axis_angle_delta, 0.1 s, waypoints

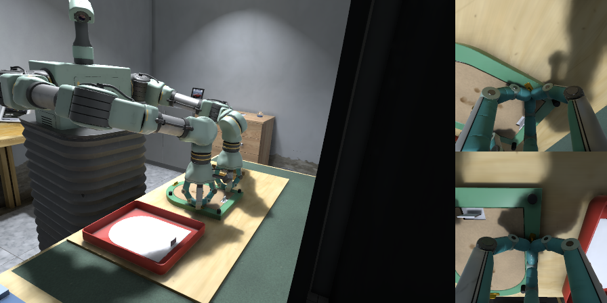R 536 38 28, 0 0 -100, -36 -93 0, 0, tips 0 -11 132, 6 4 132, -5 5 132. L 540 197 30, 0 0 -100, 36 93 0, 0, tips 0 9 132, 6 -5 132, -5 -5 132. Base. Camera 984 -553 443, -50 82 -30, 84 54 8

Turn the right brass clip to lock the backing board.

right position: 0.4 0.9 0.0; rotation: 0.00 0.00 -1.00 34.0; gripper: 0.1; thumb: 0.0 1.2 -0.9; index: -1.7 -1.0 -1.6; middle: 1.6 -1.1 -1.5
left position: -0.8 -0.5 -0.1; rotation: 0.00 0.00 -1.00 34.0; gripper: 0.2; thumb: 0.0 -1.3 -1.0; index: -1.5 1.1 -1.6; middle: 1.6 1.1 -1.6
base: 0.0 0.0 0.0
